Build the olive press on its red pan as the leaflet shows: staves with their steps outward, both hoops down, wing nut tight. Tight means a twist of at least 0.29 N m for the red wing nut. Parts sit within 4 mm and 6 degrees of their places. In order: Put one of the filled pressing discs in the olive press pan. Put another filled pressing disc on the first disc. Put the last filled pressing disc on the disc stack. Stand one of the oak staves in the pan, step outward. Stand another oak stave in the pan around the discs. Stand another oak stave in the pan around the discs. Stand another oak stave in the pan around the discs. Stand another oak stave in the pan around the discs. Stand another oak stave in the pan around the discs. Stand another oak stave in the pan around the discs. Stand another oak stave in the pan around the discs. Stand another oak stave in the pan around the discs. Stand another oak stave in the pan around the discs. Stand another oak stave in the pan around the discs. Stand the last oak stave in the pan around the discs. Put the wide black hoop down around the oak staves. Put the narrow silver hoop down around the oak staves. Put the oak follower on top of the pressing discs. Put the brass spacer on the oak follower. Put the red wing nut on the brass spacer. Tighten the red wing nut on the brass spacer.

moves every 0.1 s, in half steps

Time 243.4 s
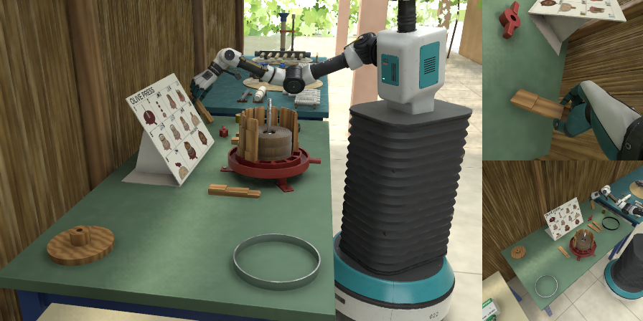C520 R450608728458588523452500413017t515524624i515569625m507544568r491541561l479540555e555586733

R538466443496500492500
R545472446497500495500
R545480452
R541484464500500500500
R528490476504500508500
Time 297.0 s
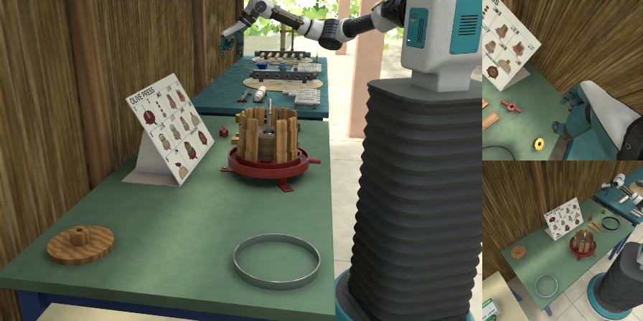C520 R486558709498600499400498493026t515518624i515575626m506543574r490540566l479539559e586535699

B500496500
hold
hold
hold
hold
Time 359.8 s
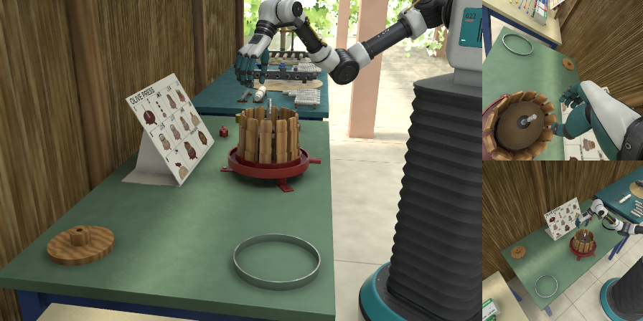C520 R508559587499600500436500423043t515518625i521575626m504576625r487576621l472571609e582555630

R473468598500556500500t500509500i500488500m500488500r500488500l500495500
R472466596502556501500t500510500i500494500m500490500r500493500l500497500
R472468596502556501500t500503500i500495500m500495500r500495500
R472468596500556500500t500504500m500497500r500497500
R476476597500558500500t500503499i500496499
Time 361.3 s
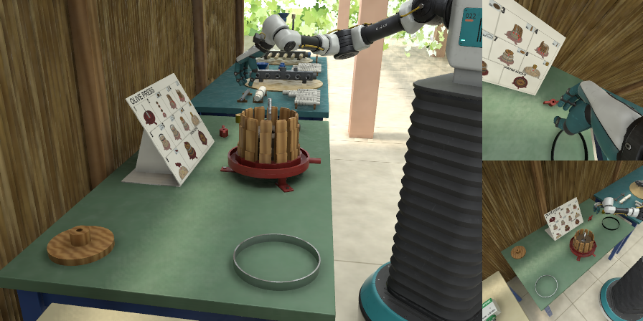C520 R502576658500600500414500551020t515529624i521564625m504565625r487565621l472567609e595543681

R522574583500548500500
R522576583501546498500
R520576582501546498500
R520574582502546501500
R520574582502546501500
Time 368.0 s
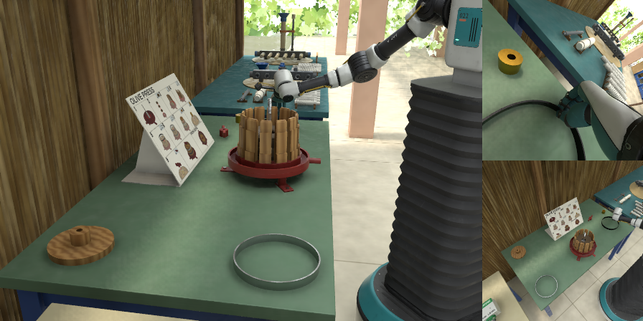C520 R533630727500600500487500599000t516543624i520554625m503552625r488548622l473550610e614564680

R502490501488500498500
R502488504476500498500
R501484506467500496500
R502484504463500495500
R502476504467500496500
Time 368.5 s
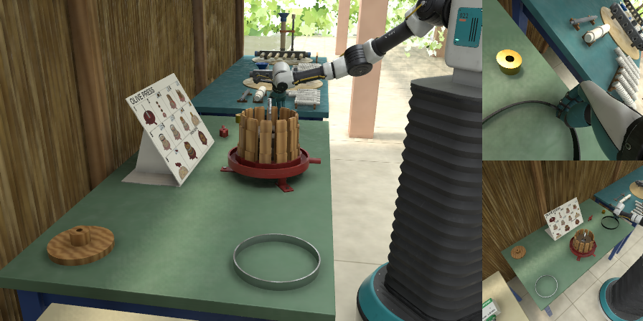C520 R532628728503597477488524596000t516543624i520554625m503551625r488546621l473550610e610558683

R503464503474500497500
R503442497484500497500t504541474i499477488r500498499
R499422489
R490418468497496500500i499475487r499502501
R480420446499494502500
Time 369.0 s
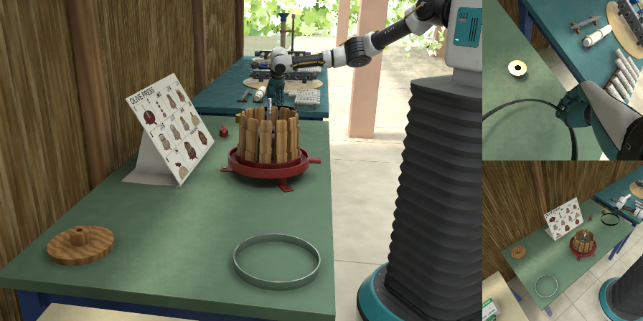C520 R530613724504595468486532594000t517543624i521554625m503551625r488545620l473550610e610551690

R468418426497492500500
R460414414498490499500i499476488m502488494r500499499
R455414410498488499500
R455414407497486500500
R456414409497488500500t503540475i499475487r501499500
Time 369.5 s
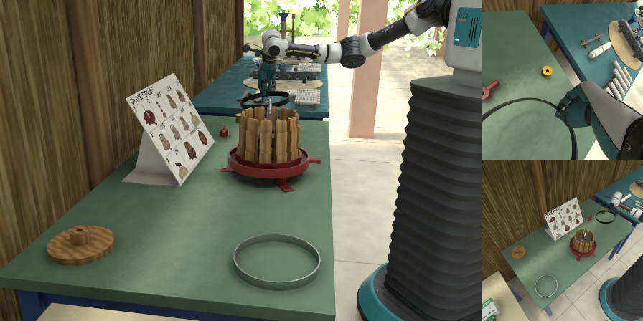C520 R519593703508595469477532592000t517543624i520555625m502550625r488545620l473550610e604550684

R456412409497488500500
R455416410497488500500
R455414407497488500500
R459418406498488499500t502540475r500498499
R463422401500486500500
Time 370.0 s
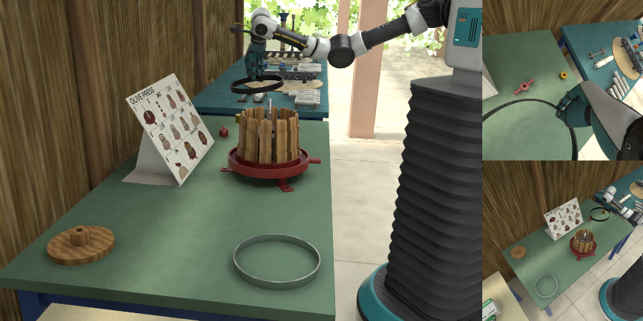C520 R508573680511595470468532589000t516543624i521555625m502550625r488544620l473550610e588547663

R468432395499486502500
R476442389497486500500t501540475r500500499
R485456381497486500500
R495470376497486500500
R501482371497484500500m503488493r501498499
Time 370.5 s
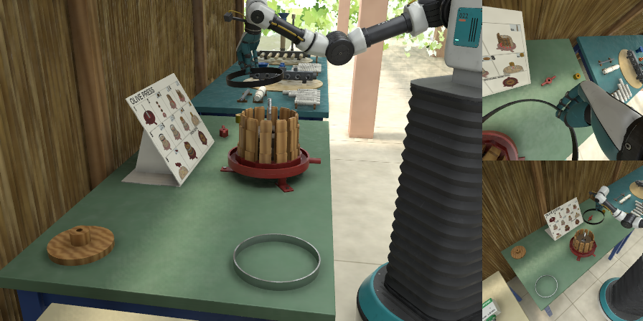C520 R502562650515595471457532584000t516543624i521555625m502550625r488545619l473550610e581541641

R504490373500484500500
R509494374500484500500m501489494
R510496373497486500500t500540475i498476487m497489494
R509494374497486500500
R509496377496486499500m501488493
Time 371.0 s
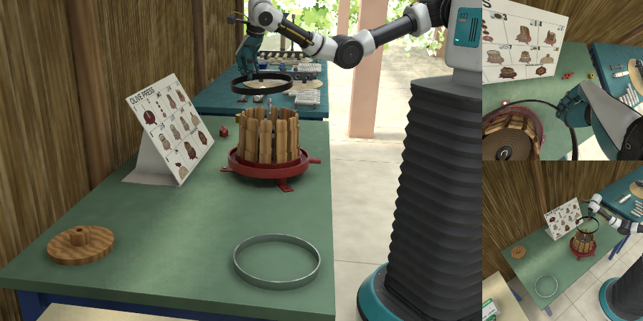C520 R504562618518595474446531578000t516542624i521554625m505552626r489545619l473550610e582542621

R509504396496488499500
R507518417496490499500
R505536450498494499500
R505546473m504488493
R503550490
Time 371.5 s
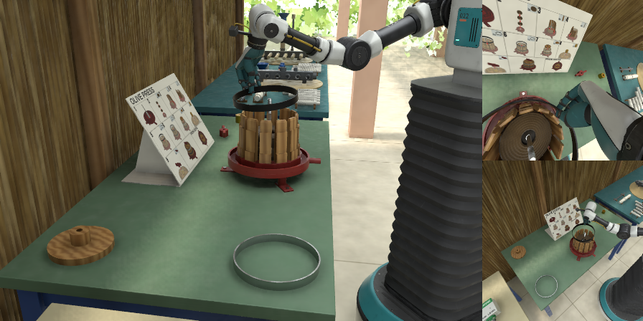C520 R505571602520595475442532575000t516543624i520555625m501550625r489544619l473550610e585542610

R503542497
R503524500
R504508498
R504498498
hold
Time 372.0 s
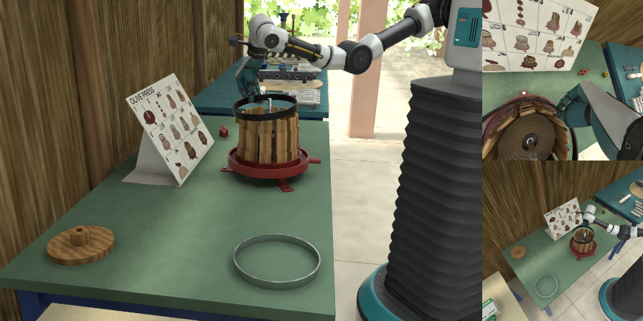C520 R505576602520595474442532575000t516543624i520555625m501550625r489544619l473550610e586545610

Rt500540475m504487493
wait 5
Rt499540475
R503494500
R503494500497496500500
R503496500495488503500
R504496501492484506500
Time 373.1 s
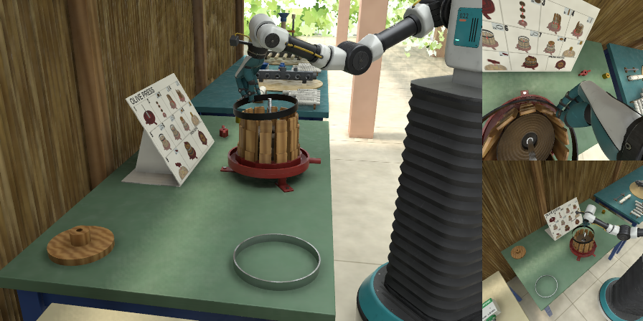C520 R504576602520595474439533572000t516542624i520554625m502550625r489544619l473550610e587546611

R503498503492482509500
R503496503492482509500
R504498501492484506500
R504496498493490505500
R504494498496494502500
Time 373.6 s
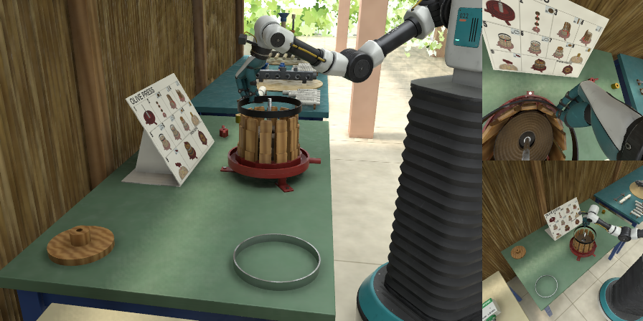C520 R504577603517594472427531561000t516542624i520554625m501550625r489544619l473550610e589552615

R503494500t498540476i499475487m504486492r500499499
hold
hold
Rt498540475m503487493r500499500
hold
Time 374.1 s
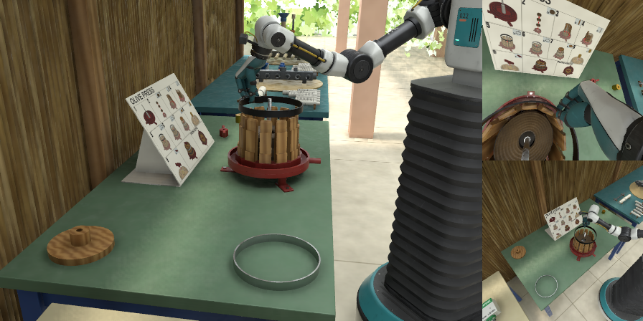C520 R504577603517594472427531560000t515542624i520554625m502551625r488545619l473550610e589552615

hold
R503496500t499540475m504486491
hold
hold
Rm502487493r500498499
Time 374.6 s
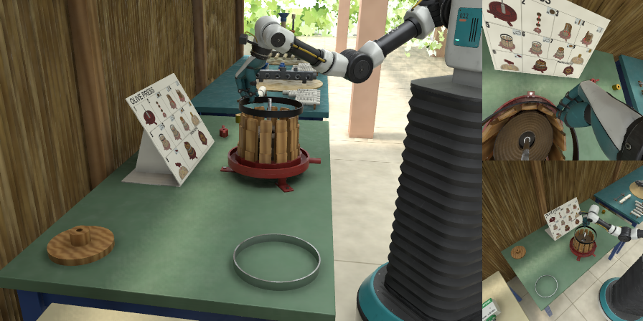C520 R504577603517594472427531560000t515542624i520554625m503551625r488545620l473550610e589552615

hold
Ri499476487m501489494
Rm498492496
hold
Ri498478488m498491495r501496498
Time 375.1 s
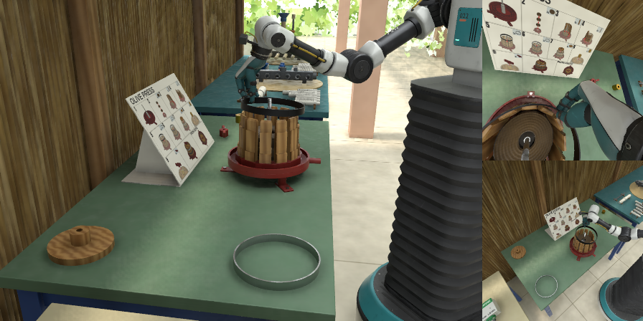C520 R504577603517594471427531560000t514542624i521553625m506553626r487546620l473550610e589553615

Rm499489494
hold
R504496498501506496500
R504498498502512491500m501488494r502495498
R504498498505514488500
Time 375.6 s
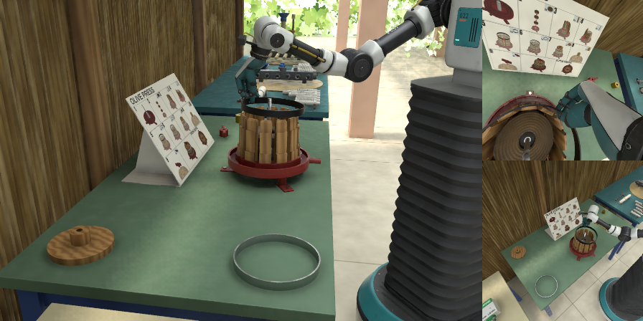C520 R505578603518594472430533563000t514542624i522553625m505552626r487547621l473550610e589551614

R503498500506514490500
R503502500506516490500t501540476i497479489m499490495r501494497
R503504500505516488500
R503510500505512488500
R503518500506508490500
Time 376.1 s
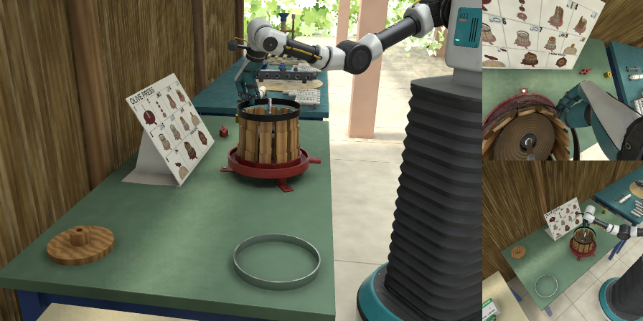C520 R505580603524594475442535573000t514542624i522553625m506552626r488546621l473550610e586544611

R503522500505506491500
R504520498504504493500
R503510500502502494500
R504502498
R503496500
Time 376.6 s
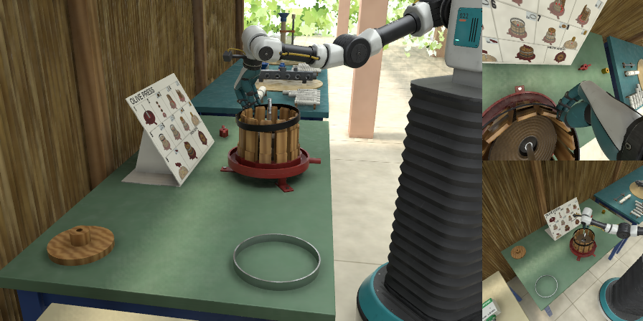C520 R505585603528593478446535577000t514542624i522553625m506552626r487546621l473550610e584539609

hold
hold
Rt502540476m499489495
hold
R506496499497502500500
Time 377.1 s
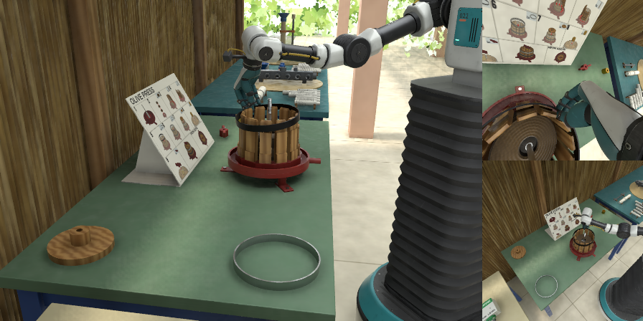C520 R504585603528593478446535577000t515542624i522553625m505552626r488546620l473550610e584539609

R504500501
R506504502498502499500m500489494
R504506501
R506506499
R504504498m502488494r502495497
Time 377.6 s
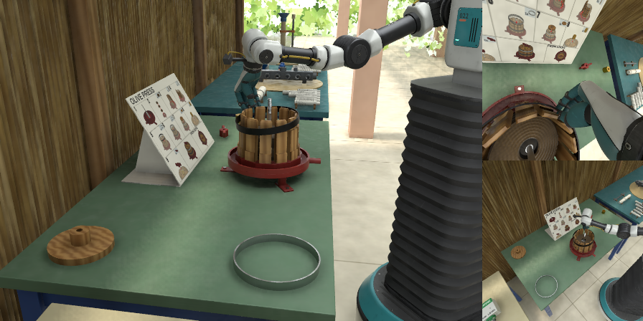C520 R505588603528593477447535577000t515542624i522553625m503552626r488545620l473550610e585540609

R504504498
R503500500498498499500m501489495r501494496
R503498500498492499500m498490495
R503496500499488502500
R504496498499488502500
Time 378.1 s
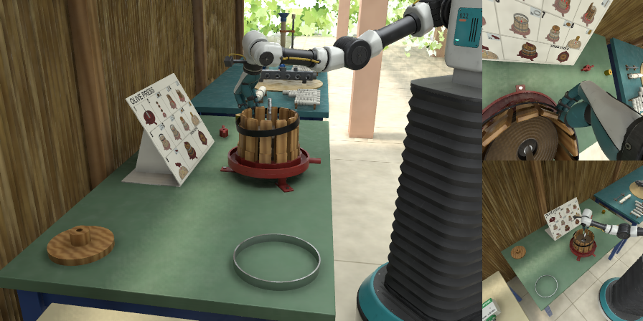C520 R505589603529593479443535574000t516541624i522553625m506552626r487544619l473550610e585541610

R504496498498492499500m499490494r502497499
R501494498498496499500
R503496500r502495498
R504500501
R506502499
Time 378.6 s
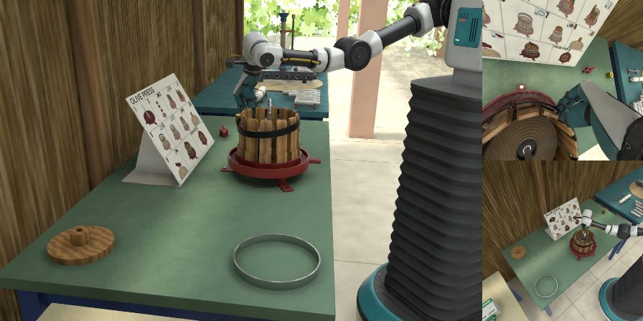C520 R505590603530593480441535573000t516542624i522553625m506552626r489545620l473550610e585542610

R504502498
R505502497497500500500
R507502498496500502500
R507504498493500505500
R506506499493502505500
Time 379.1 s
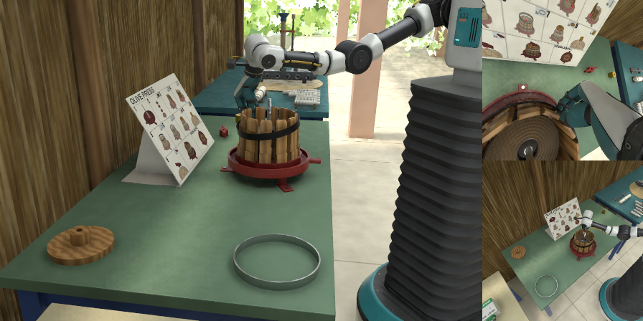C520 R505592603527593477440535572000t516542624i522553625m505551625r489544620l473550610e586545610

R506504499496502505500
hold
Rt501540476r501495496
R506500499497500500500
hold
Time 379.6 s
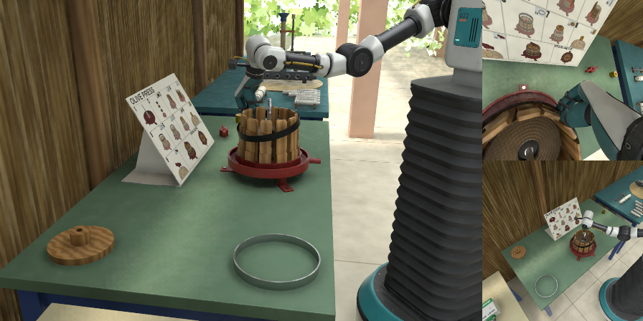C520 R505592603526594476440535572000t516542624i522553625m505551625r490545619l473550610e587547611

Rm499491496r500496497
R504494498
R503486500
R501472498
R501462498m502490495r500497498
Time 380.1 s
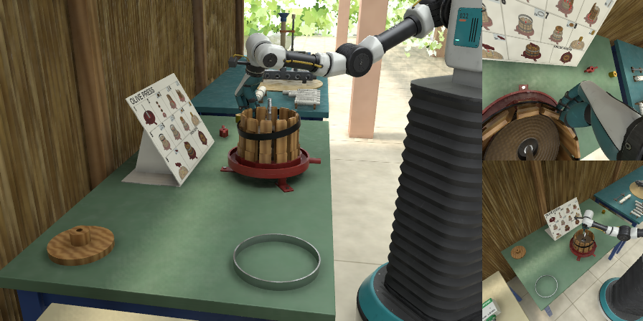C520 R505590603526594476440535572000t516542624i522553625m503551625r489545618l473550610e587547611

R503456500
R504456501
R503458500
R503460500
R503462500
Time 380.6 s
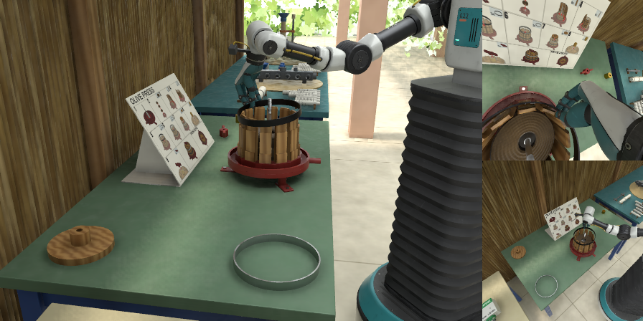C520 R505581603526594476440535572000t516542624i522553625m506552626r488545618l473550610e586545611

R503468500
R503480500
R504490498
hold
hold
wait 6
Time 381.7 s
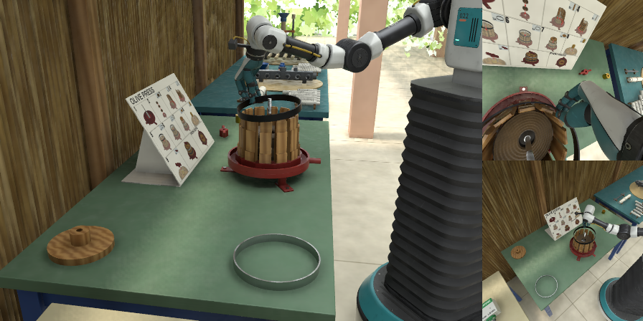C520 R505578603526594476440535572000t516542624i522553625m506552626r488545618l473550610e586543610

R502494501496498505500t502540475i497478488r501498499
R503492503491496511500
R502490504488494514500
R503490503490494512500
R502492501491496508500
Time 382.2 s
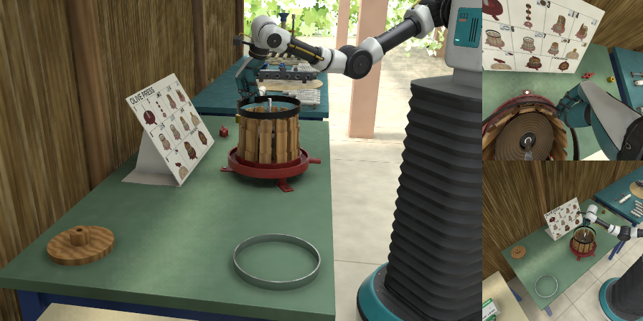C520 R505577603518594472434533568000t516542624i521554625m506552626r489545618l473550610e588550613

R503494500493498505500
hold
hold
hold
hold
